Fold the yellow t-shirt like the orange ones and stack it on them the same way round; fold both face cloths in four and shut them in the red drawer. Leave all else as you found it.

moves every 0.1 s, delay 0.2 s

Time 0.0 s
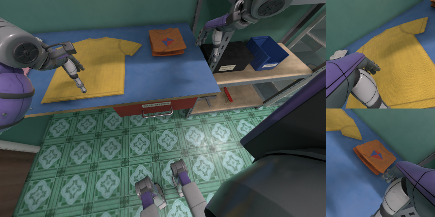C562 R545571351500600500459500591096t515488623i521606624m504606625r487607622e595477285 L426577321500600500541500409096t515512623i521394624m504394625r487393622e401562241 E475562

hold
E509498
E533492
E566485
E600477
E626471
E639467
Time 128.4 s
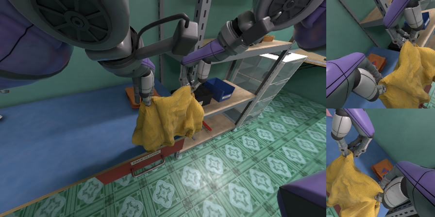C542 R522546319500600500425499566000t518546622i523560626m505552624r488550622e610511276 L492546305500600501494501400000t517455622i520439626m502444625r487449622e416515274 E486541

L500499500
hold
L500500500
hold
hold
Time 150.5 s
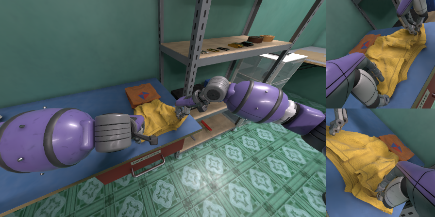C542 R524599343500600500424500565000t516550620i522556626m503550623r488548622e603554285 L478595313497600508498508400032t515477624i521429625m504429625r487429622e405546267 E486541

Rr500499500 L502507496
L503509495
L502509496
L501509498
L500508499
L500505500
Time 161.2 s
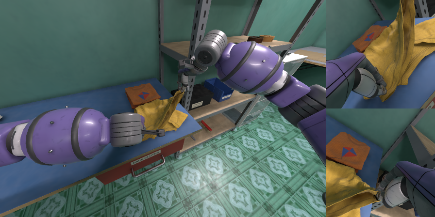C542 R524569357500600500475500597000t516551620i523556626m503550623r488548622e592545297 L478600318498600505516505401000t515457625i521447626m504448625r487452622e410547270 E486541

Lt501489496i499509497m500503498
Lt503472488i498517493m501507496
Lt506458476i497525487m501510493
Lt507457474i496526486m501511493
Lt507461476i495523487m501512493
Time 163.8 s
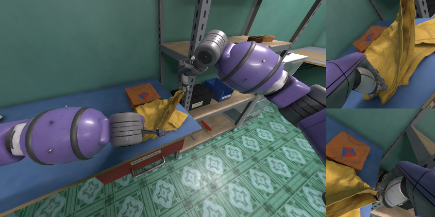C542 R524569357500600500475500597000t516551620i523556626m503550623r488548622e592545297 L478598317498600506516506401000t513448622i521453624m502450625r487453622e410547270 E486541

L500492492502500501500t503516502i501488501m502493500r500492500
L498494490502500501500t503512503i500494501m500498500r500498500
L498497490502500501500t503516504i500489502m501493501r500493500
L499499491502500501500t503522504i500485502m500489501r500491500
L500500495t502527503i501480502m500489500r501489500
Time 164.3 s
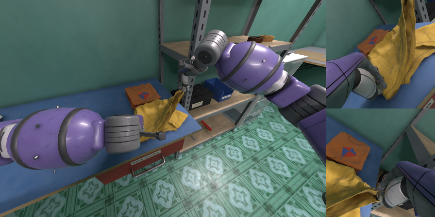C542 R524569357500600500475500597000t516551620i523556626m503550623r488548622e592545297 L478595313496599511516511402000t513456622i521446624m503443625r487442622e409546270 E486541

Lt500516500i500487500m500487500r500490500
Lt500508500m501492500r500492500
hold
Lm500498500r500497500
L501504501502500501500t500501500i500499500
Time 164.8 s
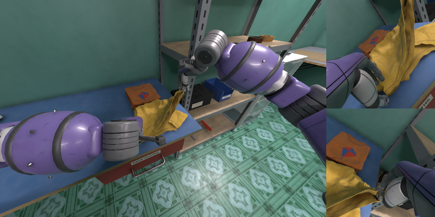C542 R524569357500600500475500597000t516551620i523556626m503550623r488548622e592545297 L478595312495599511516512402034t515478624i521429625m504429625r487429622e409546270 E486541

L503509503503500502500e505502504
L503511503
L502509502
L501508501501500500500
L500507501
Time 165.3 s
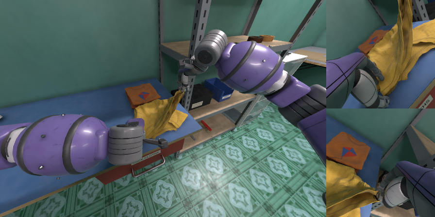C542 R524569357500600500475500597000t516551620i523556626m503550623r488548622e592545297 L479598313494599513515514402036t515479624i521428625m504428625r487427622e411548271 E486541

L500505500
L500503500t500498500i500502500m500501500r500501500
L500503500t501495500r500505500
L499503501t502488498i499506499m500503499
L499503502t503477494i499512497m501506498r500504500
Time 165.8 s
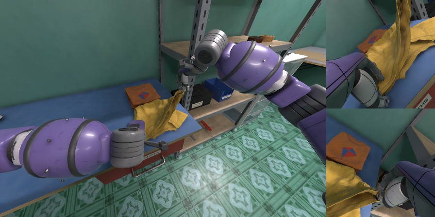C542 R524569357500600500475500597000t516551620i523556626m503550623r488548622e592545297 L479600313494599514515515402032t514477624i521430625m504429625r487430622e411549271 E486541

Lt502476492i499513496m501508498r500503500
L500501501t502476490i500515495m500509498r500503500
L500501501t501487495i500510498m500507499r500504500
L500501502t501492498i500508499r500504500
Lt501496499m500503500r500505500
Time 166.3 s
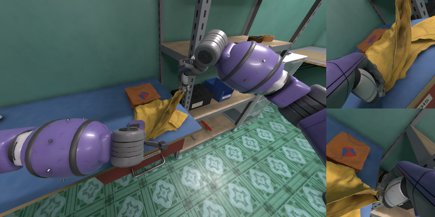C542 R524569357500600500475500597000t516551620i523556626m503550623r488548622e592545297 L478601314493599514515515402000t516451617i521442623m504440622r487436622e411549270 E486541

L500500501t501500502i499506499m500502501r500505500
L500500501t501503502i500504499r500505500
L500501502t500504503i500503500r500504500
Lt500505502i500501500m500500501r500503500
L499501501t500504502
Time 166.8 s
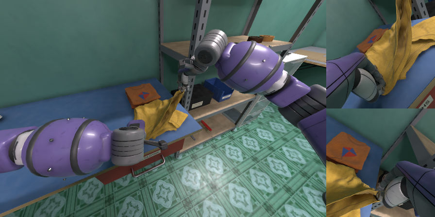C542 R524569357500600500475500597000t516551620i523556626m503550623r488548622e592545297 L478601315493599514515515402000t516454620i521444623m504443623r487443622e411549270 E486541

L499501502t500504502i500499500
Lt500505502i500498501m500499501r500501500
Lt500505502m500498501
Lt500505502i500497501
Lt500505502m500498501r500501500
hold
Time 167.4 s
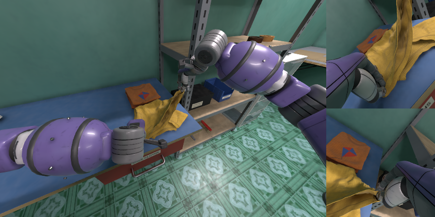C542 R524569357500600500475500597000t516551620i523556626m503550623r488548622e592545297 L478601316494599515515515402002t515460622i521443624m504442624r487446622e411549270 E486541

Lt500505501
Lt500503501i500499501m500499501
L500502501t501496499i500503500m500501500
Lt501489496i500506498m500503499
L499502501t502487495i500508497m500504499
L499501501r500501500
L500498501
L499495501499500500500t502491497
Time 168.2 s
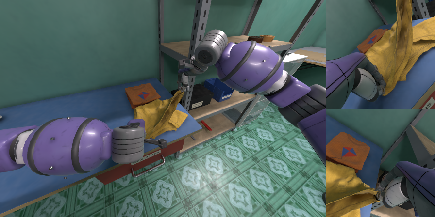C542 R524569357500600500475500597000t516551620i523556626m503550623r488548622e592545297 L478601316493599514515515402000t515454621i521446624m504446623r487446622e411549270 E486541

L498489502498502499500i499507497m500502499r500501500
L496484503496504499500t502491496i499508497e491485497
L494479504496505498500t502491496r500501500e489481495
L493479503496504499500
L495487501t500507503i500499501m500499502r500503500
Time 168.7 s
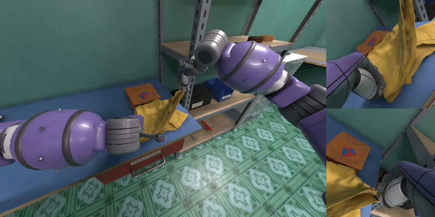C542 R524569357500600500475500597000t516551620i523556626m503550623r488548622e592545297 L477595317496599510511511401000t515453621i521445624m504446623r487448622e408544269 E486541

L498495501499501500500t500505503i500501501m500501502r500505500
Li500502501m500502502r500501500
L500500500t500500501i500504500m500504500
Lt501500500i500502499m500501499
L501501499500499499500t501491497i500506498m500503498
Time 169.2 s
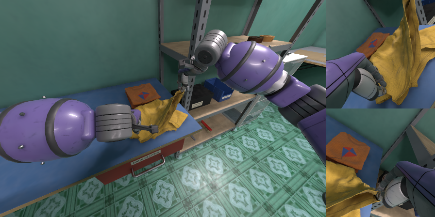C542 R524569357500600500475500597000t516551620i523556626m503550623r488548622e592545297 L476591317496600508509508401000t515458624i521446626m504448626r487450622e406541268 E486541

R500500499 L501501499t502484494i499509496m500504498
L501501499500499500500t502487495i499508497
R500500500 L500500500t501497499i500503499m500501500
Lt501499500i500502499m500500501
R500500500 L500500500m501500500
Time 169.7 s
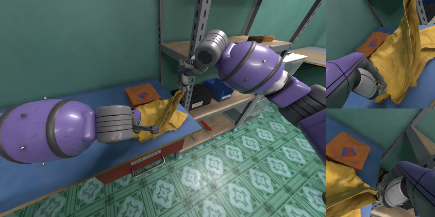C542 R524569357500600500475500597000t516551620i523556626m503550623r488548622e592545297 L476592317497600508510508401000t515456623i521447625m504449625r487449622e406542269 E486541

Lt500498499i500502499m500501499
L501501499500499500500i500502500m500501499
R499501499 L502501498499497500500
R498501498 L504502496498495499500
R498502497 L506504495498493498500t501497500
R497503496 L507506494497490498500
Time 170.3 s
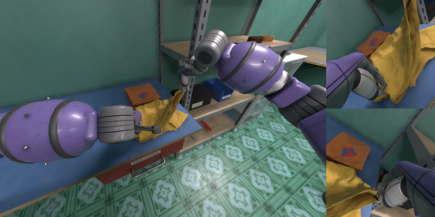C542 R523569356500600500475500597000t516551620i523556626m503550623r488548622e592546297 L477592316497600506516506401000t515457623i521447626m504449625r487449622e408543270 E486541

R496503496 L507508494496488498500
R496503496 L506510494496488498500i500503499m500501500
R496503495 L504511496498491499500
R496503495 L503511497499494499500
R496503496 L502511498i499503499
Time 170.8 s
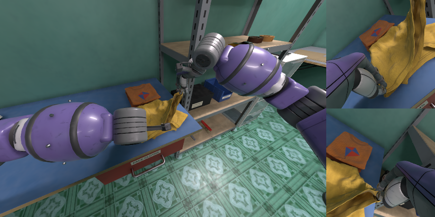C542 R521571354500600500475500597000t516551620i523556626m503550623r488548622e591547297 L480597313500600501534501406000t515457624i522447626m504449625r487449622e414547273 E486541

R496502497 L501510499t501495498i499504498m500502499r500504500
R497502497 L500508500t501488495i499508497m500504498e501500500
L499505499t502481492i499512495m500506497
R498501498 L498502499
R497502497 L496502497
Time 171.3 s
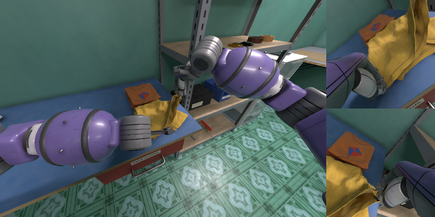C542 R520572353500600500475500597000t516551620i523556626m503550623r488548622e591547297 L480601312500600501535500406000t514454623i521448625m503450625r487453622e415549273 E486541

R495503496 L493501495
R494503496 L490501494
R493503495 L489501494
R493503494 L488501494
R492504494 L487501494499501501500
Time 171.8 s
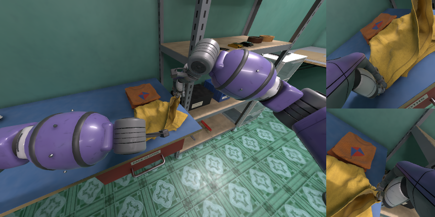C542 R517574350500600500475500597000t516551620i523556626m503550623r488548622e590548298 L476601310501600501535500406000t514453623i522448625m503450625r487453622e411549271 E486541

R492504494 L486501494499503501500
R492504493 L486501495500503500500
R492503493 L486501496500503500500
R492503494 L486501496500504500500
R492504494 L486501497500504500500
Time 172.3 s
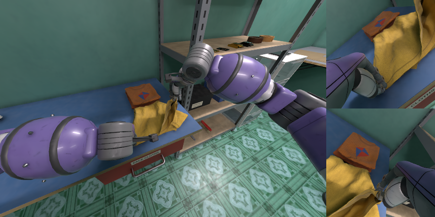C542 R513576347500600500475500597000t516551620i523556626m503550623r488548622e588550299 L469601307500600500531500405000t514453623i522448625m503450625r487453622e404549265 E486541

R492504494 L486501497500504500500e486494487
R492504494 L487501498500504500500
R493503495 L488501499499504500500
R494503495 L489501499499504500500
R496502497 L492501499
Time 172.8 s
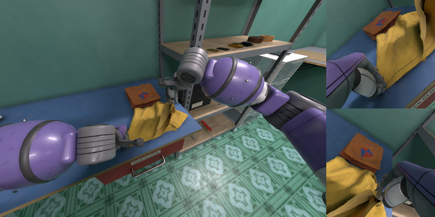C542 R509577344500600500475500597000t516551620i523556626m503550623r488548622e585551300 L463601306500600500524500403000t514453623i522448625m503450625r487453622e397546258 E486541

R497502498 L494500500
L497497500500501501500
L499492500500503501500t503486494i499510496m501504498r500499500
L500487500501507501500t503495497i499504498m500499499r500494500
L499485501502511501500t502504500i499499499m500496500r500492500
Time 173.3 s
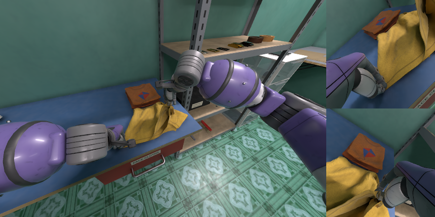C542 R508578343500600500475500597000t516551620i523556626m503550623r488548622e584552300 L461600306500600500520500402000t514453623i522448625m503450625r487453622e395545256 E486541

L497486501502514501500t501514501i500491500m500490500r500489500
L497487501502515501500t501509502i500497500m501495501r500494500
L497489501502515501500t501511502i500493501m501492501r500492500e490489486
L498492501502512501500t500511500i499490500m501490500r500490500e492490489
L499497501501507500500t500511500i500489500m500489500r500490500
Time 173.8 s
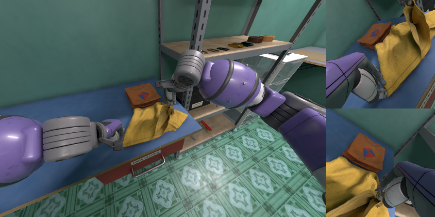C542 R508578343500600500475500597000t516551620i523556626m503550623r488548622e584552300 L459592307498600504494504400012t515467625i521440626m504440625r487440622e390540250 E486541

L500500500500502500500i500493500m500493500r500493500
hold
hold
L500500500500502500500i500499500r500499500
L501501501500505500500t500501500m500499500r500498500
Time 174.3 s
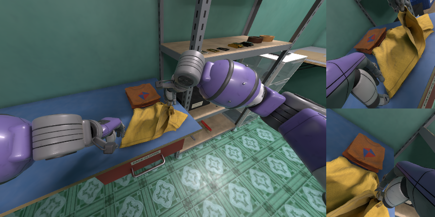C542 R508578343500600500475500597000t516551620i523556626m503550623r488548622e584552300 L459592307498600505490505401030t515476624i521431625m504431625r487431622e389539248 E486541

L501502501500508499500i500499500
L500503502501511499500t500502500i500498500m500498500r500498500
L500503502501513499500
L501503502501515499500t500502500i500498500m500498500r500499500
L501503502500516499500r500499500
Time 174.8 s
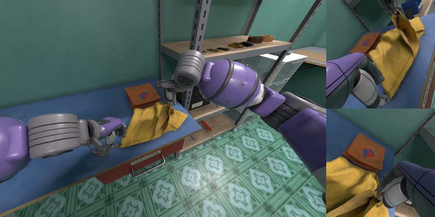C542 R508578343500600500475500597000t516551620i523556626m503550623r488548622e584552300 L460593307500600506471506404034t515477624i521429625m504429625r487428622e387539245 E486541

L501504502500516499500t500502500i500498500m500498500r500498500
L502504502500516499500m500499500
L501504502501516499500t500502500i500498500m500498500r500498500
L501503502501516498500m500499500e499494498
L501503502501516498500t500502500m500499500r500499500
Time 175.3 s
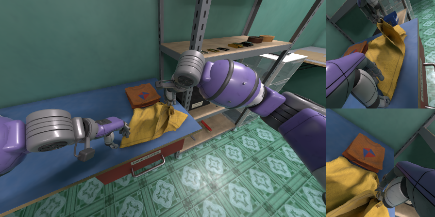C542 R508578343500600500475500597000t516551620i523556626m503550623r488548622e584552300 L461595309503600506445507417039t514480624i521426626m504426625r487425622e385538242 E486541

L501502503501514499500m500499500
L501503502500512499500i500499500r500499500
L501502501500509499500
L501502501500507500500
L500505501
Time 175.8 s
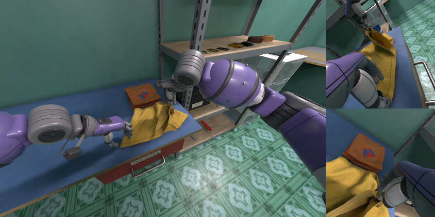C542 R508578343500600500475500597000t516551620i523556626m503550623r488548622e584552300 L461596309507600506429509430041t514481624i521425626m504425625r487424622e385536242 E486541

L500510500
L500511499500500500500
L500508500
L500506500
L500505500t501499500i500501500r500502500
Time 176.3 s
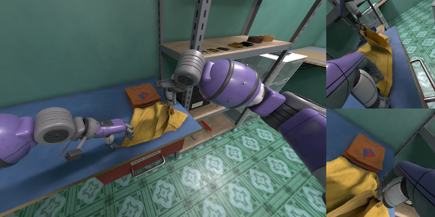C542 R508578343500600500475500597000t516551620i523556626m503550623r488548622e584552300 L462600310507600506426509433041t514481624i521425626m504425625r487424622e386538243 E486541

L500504500t501495500i500503500m500502500r500506500
R500500500 L500504500t501489498i499506499m500503499
Lt502482497i499509498m500505499
Lt502476493i499513497m500508498r500503500
L500502500t501485496i500509498m500507499r500503500
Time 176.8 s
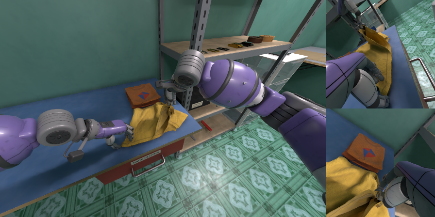C542 R508578343500600500475500597000t516551620i523556626m503550623r488548622e584552300 L462601310507600506426509433023t516468622i520433624m504428624r487430622e386539243 E486541

L500502500t500496500i500504500m500505500r500504500
Lt500504502i500499501
L500502500t499509503i500496501m500500501r500499500
Lt499513503i501495501m500500501
L500502500t499512503i501495501r500498500
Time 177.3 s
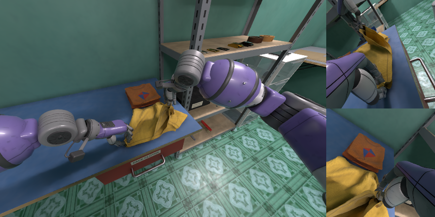C542 R508578343500600500475500597000t516551620i523556626m503550623r488548622e584552300 L462601310507600506426510433015t516464622i520436624m504433624r487434622e386539243 E486541

Lt499506502i500498501m500500501r501500500
Lt500499501m500499501r500503500
L500503500t501491498i500504499m500501500
Lt501484495i500508498m500503499r500503500
Lt501482494i500510498m500505499
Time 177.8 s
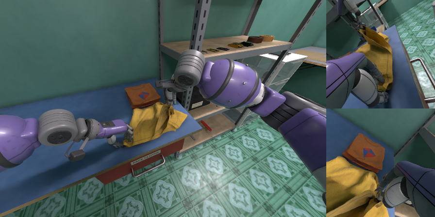C542 R508578343500600500475500597000t516551620i523556626m503550623r488548622e584552300 L462601310507600506426509433016t516466623i521436624m504433624r487436622e386539244 E486541

L500502500t502483493i499510497m500505499
Lt502485494i499510497m500506499r500502500
L500502500t502485494i499511496m500506499r500502500
Lt503483492i500513495m500506499r500502500
L501501501t503483492i500515495m500506499r500503500
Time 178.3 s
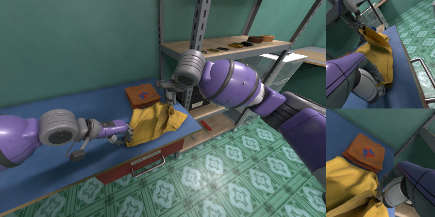C542 R508578343500600500475500597000t516551620i523556626m503550623r488548622e584552300 L462601310507600506426509433000t516454620i520440624m504439623r488439621e386539244 E486541

Lt503479489i500517494m500506498
Lt504474485i499521492m501508497r500502500
Lt504473484i498522491m501508497r500502500
Lt504473484i498523490
Lt506473483m500508497r500502500
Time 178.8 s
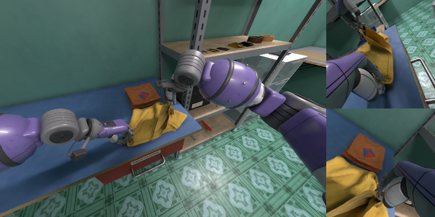C542 R508578343500600500475500597000t516551620i523556626m503550623r488548622e584552300 L463601311507600506427509433000t515453620i519439625m504442623r488442621e386539244 E486541

Lt507472483i503525490
Lm501508497
Lm501509497r500501500
Lr500502500
Lt505472482m500510496
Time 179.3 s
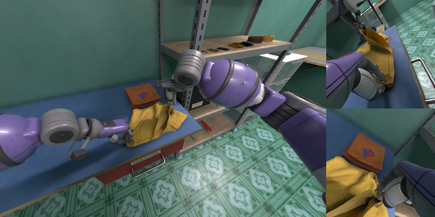C542 R508578343500600500475500597000t516551620i523556626m503550623r488548622e584552300 L463601311507600506427509433000t516452620i526442625m504443624r488445621e387539244 E486541

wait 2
Li494523489
hold
L500501500
R502499501 L500498500
R504498503 L501493501498499501500
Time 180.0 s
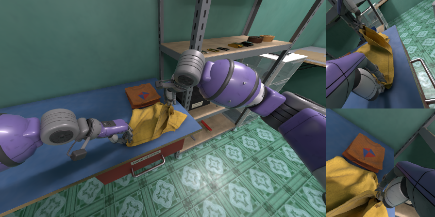C542 R508578343500600500475500597000t516551620i523556626m503550623r488548622e584552300 L463601311507600506427509433000t514451620i522441625m503444623r488446621e387539244 E486541

R505496504 L502488503498498502500
R506495505 L502484505498498502500
R508495507 L502480506497498502500t507472483e504487508
R509495508 L503479507497497502500e505484510
R510495508500501500500e507494498 L504479509498496502500i498525489r500501500
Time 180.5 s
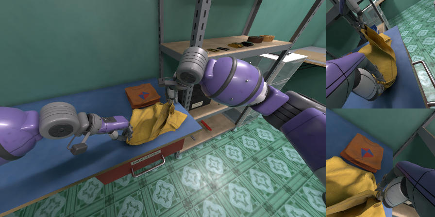C542 R511576345500600500475500597000t516551620i523556626m503550623r488548622e586551299 L463594312504600503428505431000t514451620i522441625m503444624r488446621e388535247 E486541

R509495507 L503480510499495502500t507472482
R509494508 L504479512500495501500t507471482m501510495
R509496508500501500500 L503481512500495501500i498526488
R509495509 L503482513499495501500
R508495508 L502482514499495501500
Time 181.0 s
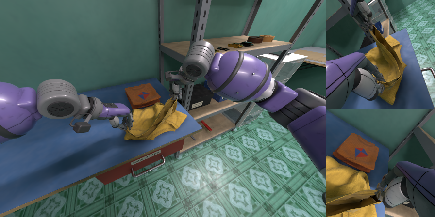C542 R516573350500600500476500597000t516551620i523556626m503550623r488548622e589548298 L465584318501600501434501425000t514451620i521441626m503443624r488447621e391529252 E486541

R508496508501501500500 L502483514500494501500
R507496509 L501483515500494501500m502511495
R507495510500501500500 L500484516500494500500
R507495510 L499485516501494500500
R506496508500501500500 L499487515501494500500
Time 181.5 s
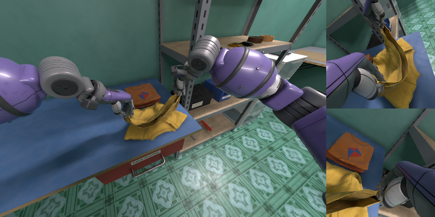C542 R520571354500600500477500597000t516551620i523556626m503550623r488548622e590547298 L466575325500600500442500419000t514451620i522441626m503443624r488447621e395524257 E486541

R505497507 L499489513500495500500r500501501
R504497506 L499492510500497500500
R502498504 L499495507500498500500
hold
R500500500
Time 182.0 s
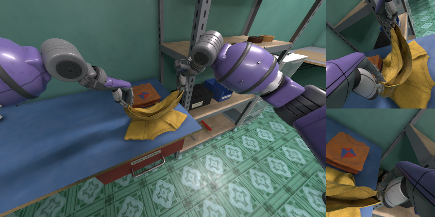C542 R522569358500600500478500598000t516551620i523556626m503550623r488548622e590546298 L465569331500600500449500414000t514451621i522441626m503443624r488448622e398522260 E486541

hold
hold
hold
hold
hold
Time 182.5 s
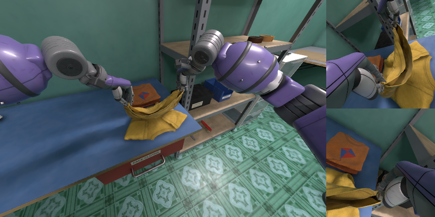C542 R522569358500600500478500598000t516551620i523556626m503550623r488548622e590546298 L465569332500600500449500414000t514451621i522441626m503443624r488448622e398522260 E486541

hold
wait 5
R499498502 L499498501
R498496504 L497496502500499500500
R497493507 L495493504
R496492509 L494492505500498500500
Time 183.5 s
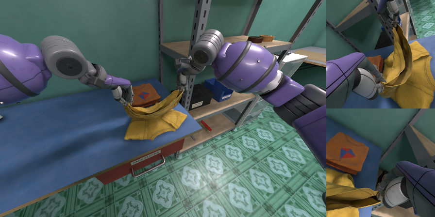C542 R522568359500600500478500598000t516551620i523556626m503550623r488548622e589546299 L465568332500600500449500414000t514451621i522441626m503443624r488448622e398522260 E486541

R495491509 L493492505500498500500e500493498
R496492509500501500500 L493492504500498500500
R496492509 L493491504500498500500
R496491509 L494491505500498500500
R496493507 L495493504
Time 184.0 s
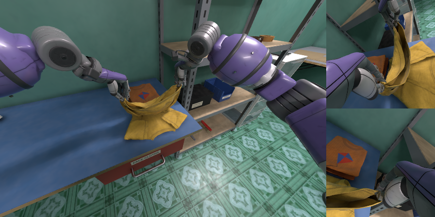C542 R520564364500600500479500598000t516551620i523556626m503550623r488548622e584544301 L461563335500600500453500412000t514451621i522441626m503443624r488448622e398519259 E486541

R498495506 L496495503
R499497503 L498497502500499500500
hold
R500500500
hold
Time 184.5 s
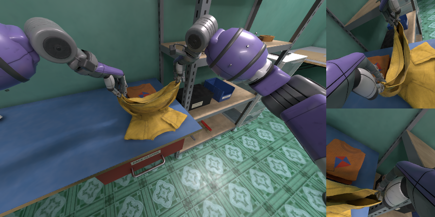C542 R519562366500600500479500598000t516551620i523556626m503550623r488548622e582542303 L460562336500600500454500411000t514451621i522441626m503443624r488448622e398518259 E486541

hold
R500500500 B504503499
B513509496
B524517492
B535524488
B543529485
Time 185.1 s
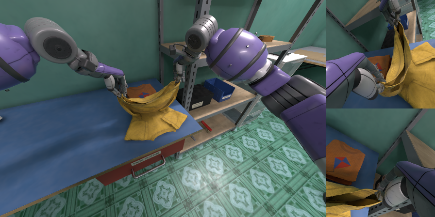C542 R519562366500600500479500598000t516551620i523556626m503550623r488548622e582542303 L459561336500600500454500411000t514451621i522441626m503443624r488448622e397518260 E486541

B547531484
B547531484
B542528486
B535524488
B526518491
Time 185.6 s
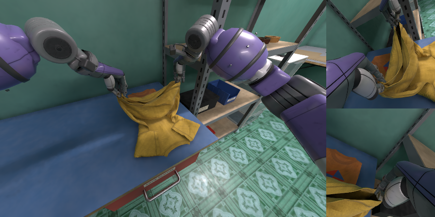C542 R519562366500600500479500598000t516551620i523556626m503550623r488548622e583542302 L460562336500600500454500411000t514451621i522441626m503443624r488448622e398518259 E486541

B515511495
hold
hold
hold
hold
